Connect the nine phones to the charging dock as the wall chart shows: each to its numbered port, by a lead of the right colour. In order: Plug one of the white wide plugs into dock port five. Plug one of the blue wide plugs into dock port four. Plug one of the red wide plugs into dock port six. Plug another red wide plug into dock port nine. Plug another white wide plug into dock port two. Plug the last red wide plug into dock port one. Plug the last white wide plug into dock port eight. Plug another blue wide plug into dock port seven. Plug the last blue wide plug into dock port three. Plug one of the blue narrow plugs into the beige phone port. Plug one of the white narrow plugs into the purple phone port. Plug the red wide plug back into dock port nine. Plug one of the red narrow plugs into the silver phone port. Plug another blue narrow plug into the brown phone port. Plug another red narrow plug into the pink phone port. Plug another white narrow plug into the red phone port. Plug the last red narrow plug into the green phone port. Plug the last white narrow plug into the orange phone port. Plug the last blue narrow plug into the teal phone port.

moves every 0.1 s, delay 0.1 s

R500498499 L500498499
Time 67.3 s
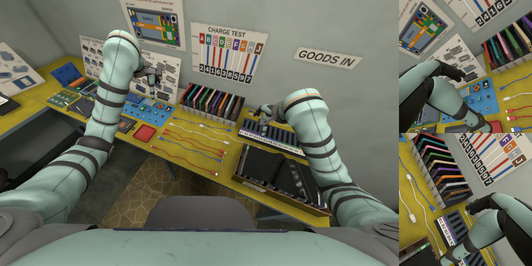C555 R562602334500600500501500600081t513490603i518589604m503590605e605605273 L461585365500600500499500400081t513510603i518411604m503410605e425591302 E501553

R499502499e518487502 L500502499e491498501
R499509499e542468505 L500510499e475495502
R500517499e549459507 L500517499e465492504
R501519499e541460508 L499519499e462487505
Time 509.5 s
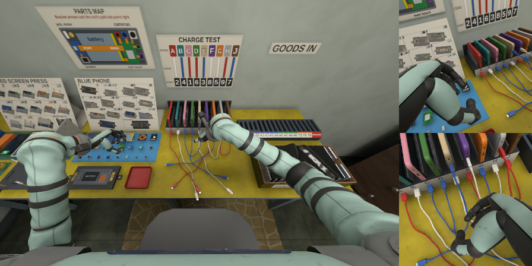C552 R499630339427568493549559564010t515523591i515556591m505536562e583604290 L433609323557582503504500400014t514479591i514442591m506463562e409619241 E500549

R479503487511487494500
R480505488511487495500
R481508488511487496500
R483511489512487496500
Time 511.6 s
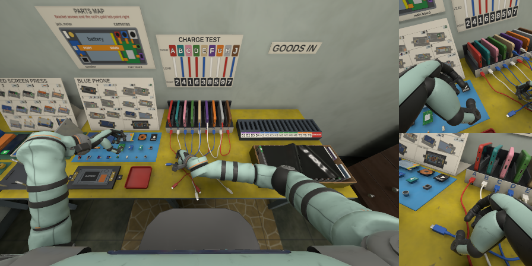C552 R475653327442582498495499600010t515523591i515556591m505536562e574608288 L433609323557582503504500400014t514479591i514442591m506463562e409619241 E500549

R479514497
R482515497500501500500
R489513497
R497510498
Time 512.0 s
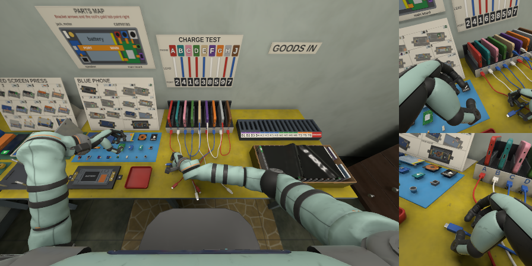C552 R467660327443582497496500600010t515523591i515556591m505536562e564611286 L433609323557582503504500400014t514479591i514442591m506463562e409619241 E500549

R500505499
hold
hold
hold
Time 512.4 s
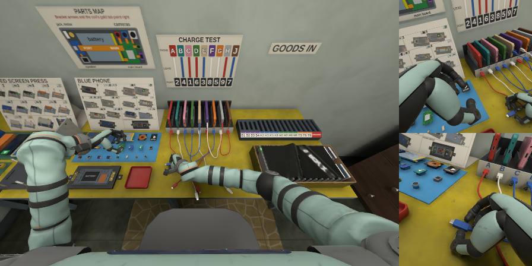C552 R466662327442582498496500600010t515523590i515555591m505536562e562611285 L433609323557582503504500400014t514479591i514442591m506463562e409619241 E500549

Rt499504501i500496501
hold
Rt499504500
Rt499503500i500495500
Ri500495500
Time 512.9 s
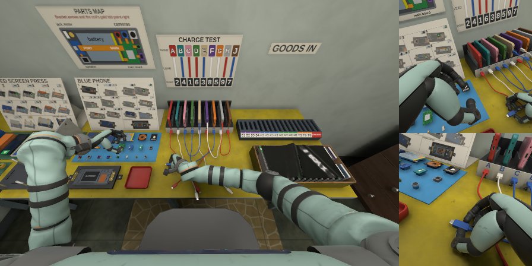C552 R466662327442582498496500600006t515526591i515552592m505536562e562611285 L433609323557582503504500400014t514479591i514442591m506463562e409619241 E500549

Rt499502500
Rt499499500i500499500
Rt500505497i501494497m500500499
Rt500511493i502489493m500500497
Rt501516490i503485490
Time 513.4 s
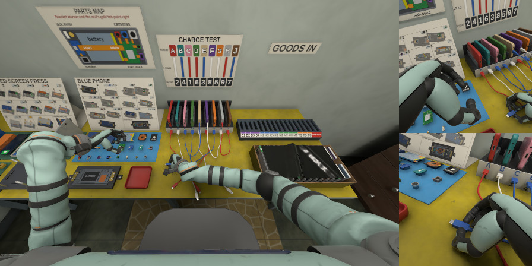C552 R466662327442582498496500600003t515527590i515549591m505536562e562611285 L433609323557582503504500400014t514479591i514442591m506463562e409619241 E500549

R501498499t501516491m500500497
R502494498t501517491i503484491m500500497e501497503
R503489499t501515492i502486492e504496505
R504484500t501511495i502489495m500500497e506496505
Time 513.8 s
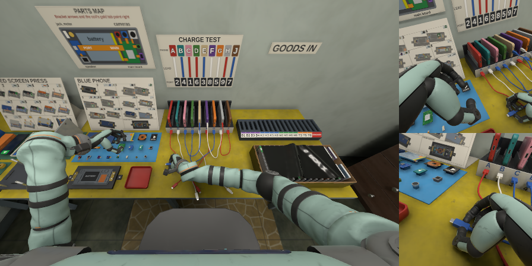C552 R466661327443582498496500600002t515528590i516548591m505536558e563611286 L433609323557582503504500400014t514479591i514442591m506463562e409619241 E500549

R505482499500500500500t501507496i501493496e507497504
R508481499m500500497e509496504
R508485500
R504492499m500500498
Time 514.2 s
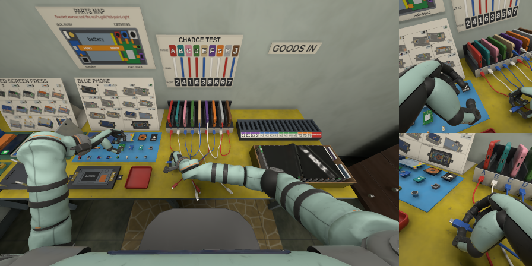C552 R468655327443582498497500600002t515528590i516548591m505536555e566610287 L433609323557582503504500400014t514479591i514442591m506463562e409619241 E500549

R501497499
hold
Rm500501499
hold
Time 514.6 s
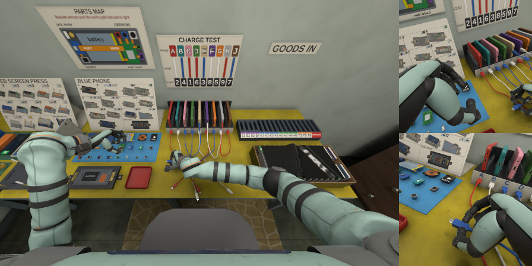C552 R469654327443582498496500600002t516528590i517548591m505536553e567609287 L433609323557582503504500400014t514479591i514442591m506463562e409619241 E500549

hold
R511496492497503500500
R521494484493507500500
R527493479490510501500t501508497i500492496
